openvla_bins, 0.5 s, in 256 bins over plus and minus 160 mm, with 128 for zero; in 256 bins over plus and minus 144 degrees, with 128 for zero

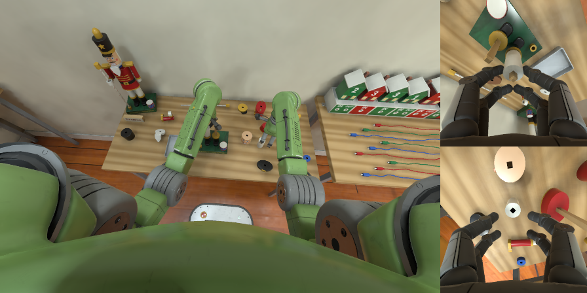R 231 -43 798, 0 43 90, 43 -81 39, 49, tips 19 -33 146, 18 32 147, -18 32 146, -18 -32 147. L -76 -98 762, -14 28 95, -76 59 -29, 28, tips 19 21 146, 18 -23 146, -18 -9 142, -18 7 143. Base. Camera 801, 0 -43 -90

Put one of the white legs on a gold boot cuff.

128 128 128 128 128 128 99 128 128 128 128 128 128 128 128 128 128 128 128 128 129 130 128 128 128 27 128 128 128 128 128 128 128 128 128 128 128 128 128 128 128
